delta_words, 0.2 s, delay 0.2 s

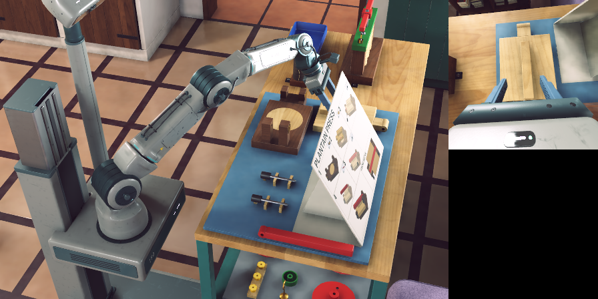R 300 1314 1727, 50 85 -16, -30 0 -95, 70. Base. Camera 1398, -2 66 75, 100 4 0

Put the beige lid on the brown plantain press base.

R right 29 up 4 near 17 tipaway 0 B500500500
